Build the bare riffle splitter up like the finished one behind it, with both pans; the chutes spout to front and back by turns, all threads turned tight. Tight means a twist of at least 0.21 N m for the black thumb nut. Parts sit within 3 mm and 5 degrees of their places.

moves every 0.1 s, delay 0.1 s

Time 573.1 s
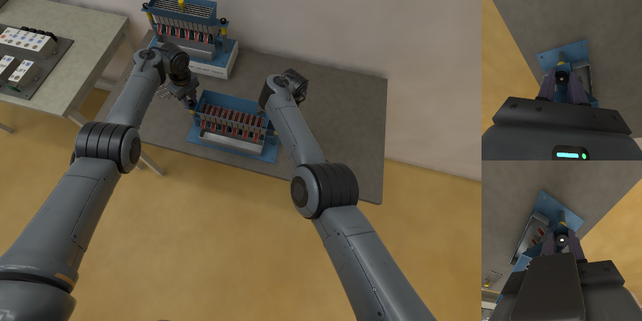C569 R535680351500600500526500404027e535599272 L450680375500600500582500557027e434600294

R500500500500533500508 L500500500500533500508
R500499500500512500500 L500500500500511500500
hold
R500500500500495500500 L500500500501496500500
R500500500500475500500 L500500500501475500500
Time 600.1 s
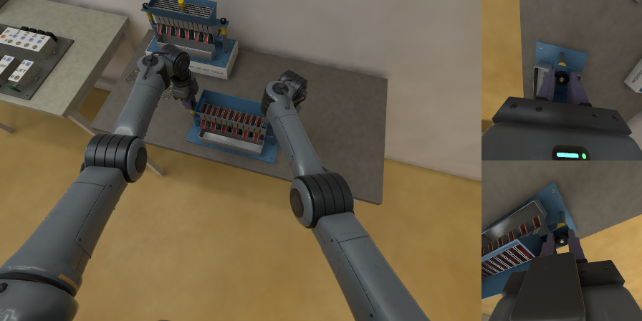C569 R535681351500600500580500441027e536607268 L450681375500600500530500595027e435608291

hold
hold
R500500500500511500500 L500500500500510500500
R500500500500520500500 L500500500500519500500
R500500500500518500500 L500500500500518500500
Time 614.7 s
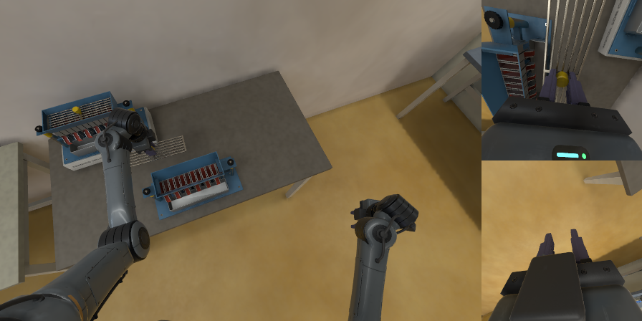C569 R601698269500600500516500599036e566653189 L419698336499600501469499595023e433646248

L547488490505498499500
L543489479508498499500
L538491468506499499500
L534493463502499499500
L528498465497499499500
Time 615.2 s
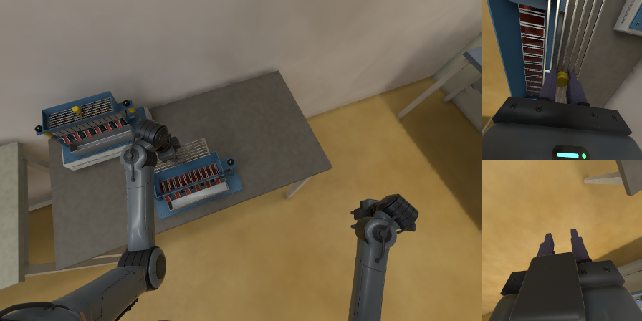C569 R601698269500600500516500599036e566653189 L442692323500599510465491593023e443652230

L522504469493499500500
L514509479493500500500
L507513488494500500500
L502509495
hold
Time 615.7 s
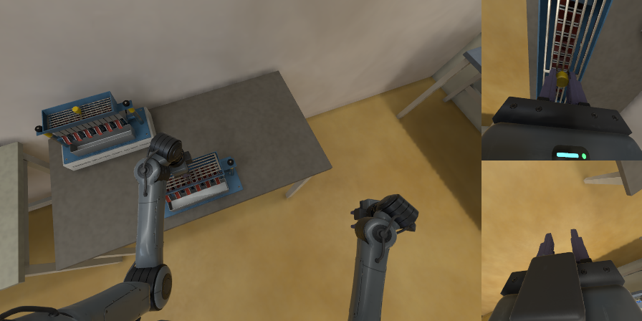C569 R601698269500600500516500599036e566653189 L450697313501600500464500593023e446652225

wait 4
L500499501
hold
hold
hold
L500501500
L501503500500501501500
L501506500
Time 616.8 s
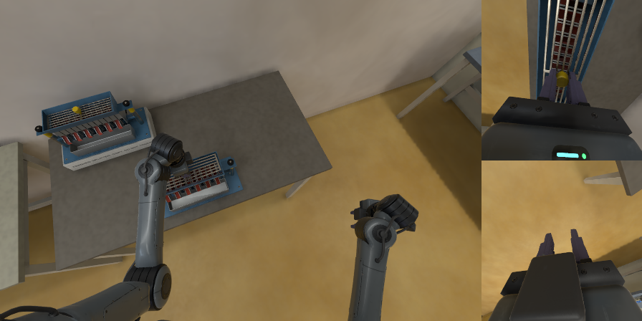C569 R601698269500600500516500599036e566653189 L450698313500600500465500594023e445652225

L500508501
L500510500
L500511500
L500509500
L500507500
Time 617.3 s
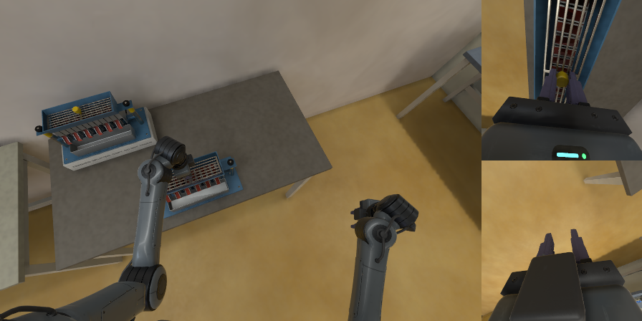C569 R601698269500600500516500599036e566653189 L450703313500600500465500594023e442652225

hold
L500500500
hold
hold
L500500501500500500510
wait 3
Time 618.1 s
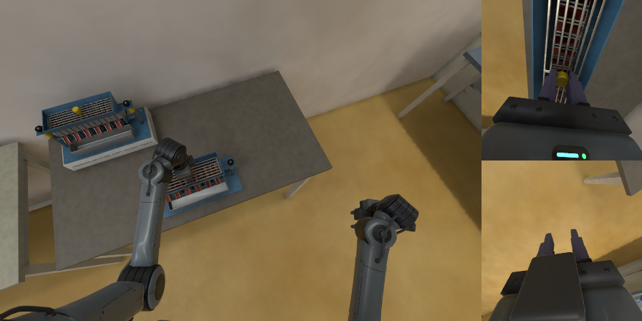C569 R601698269500600500516500599036e566653189 L450705313500600500465500594032e441653225

L500500499
hold
L500494500
L500483500
L496476499500501500500
R500500500 L487478498500502500500
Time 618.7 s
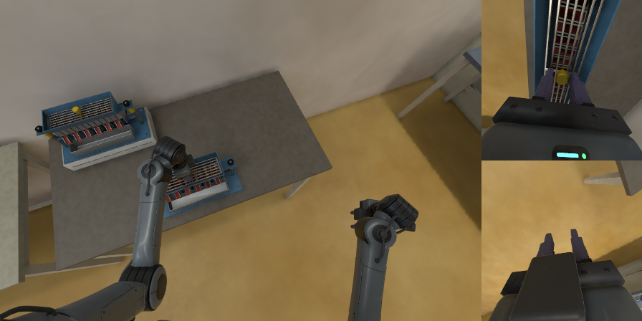C569 R601698269500600500516500599036e566653189 L450700313500600500466500594033e444652225

L474486497499504500500
L461497495499507500500
L453504494500508500500
L449507492500508500500
L449506493500508500500
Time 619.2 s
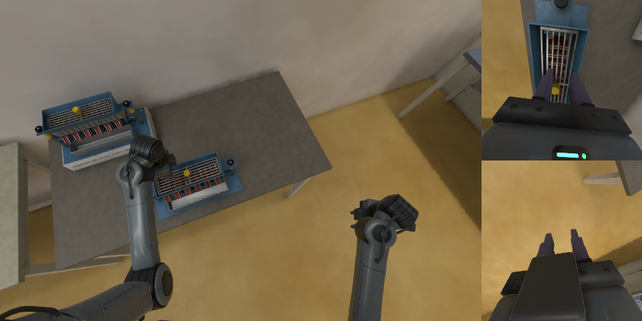C569 R601698269500600500516500599036e566653188 L431696310500600500476500597033e446652225

L448506493500509501500
L448507493500509501500
L448509493500508500500
L449511494501508500500
L449511493501509501500
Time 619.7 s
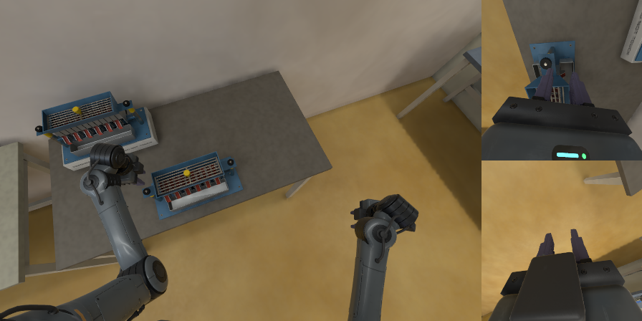C569 R601698269500600500516500599036e566653188 L402701306501600500492500600033e439652229

L449512492500509501500
L449512493500508500500
L450511494500508500500
L451511494500508501500
L458510494500507501500
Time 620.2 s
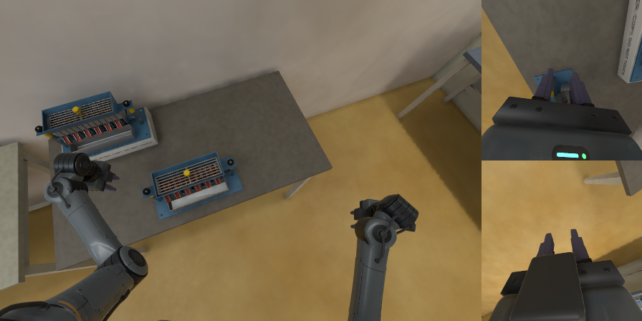C569 R601698269500600500516500599036e566653188 L374707302501600500509500600033e423650234

L469507495500505500500
L482505497500503500500
L492502499
hold
hold
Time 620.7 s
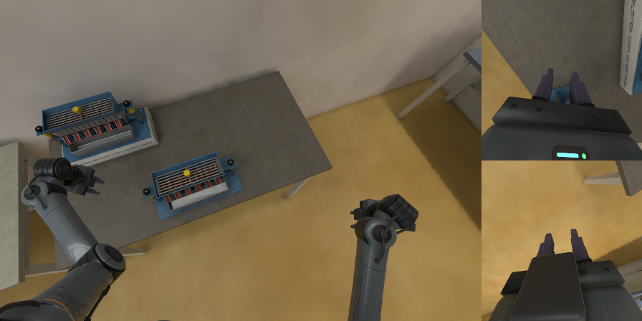C569 R601698269500600500516500599036e566653188 L362710300501600500516500599033e415648235

hold
hold
hold
L501500500
hold
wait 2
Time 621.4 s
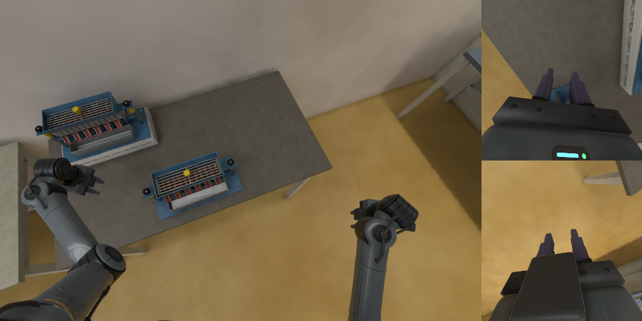C569 R601698269500600500516500599036e566653188 L362710300500600500516500599033e415648234

hold
hold
hold
hold
hold
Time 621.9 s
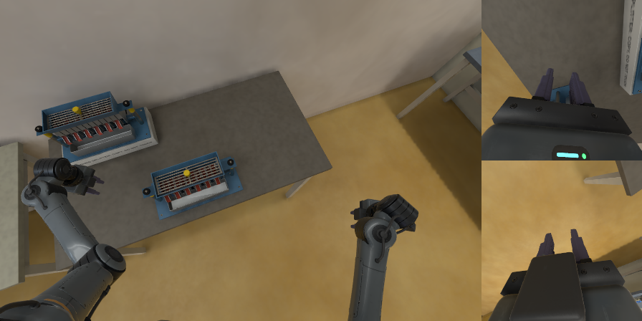C569 R601698269500600500516500599036e566653188 L362710300500600500516500599033e415648234

done
